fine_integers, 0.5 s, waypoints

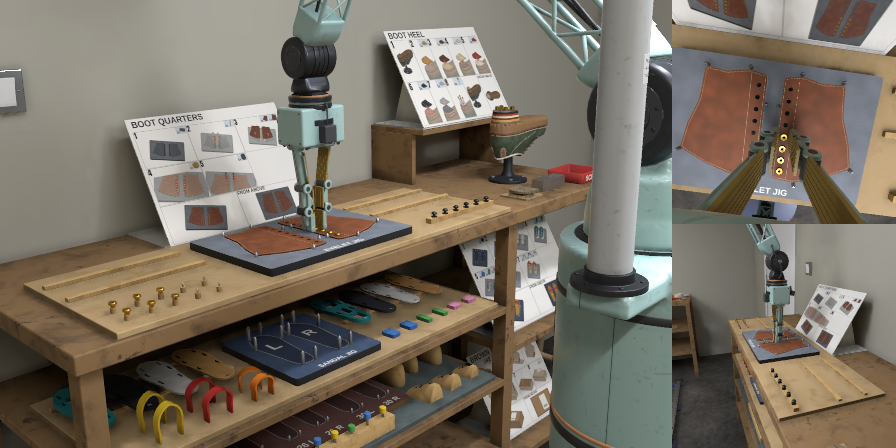R 766 -35 55, 0 0 -100, -1 -100 0, 20. Camera -433 1061 477, 69 -67 -26, -70 -71 -2
76614,-3544,5473,31406,-108,0,1979

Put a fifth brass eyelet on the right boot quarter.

75721,1597,9434,31437,-148,64,2472
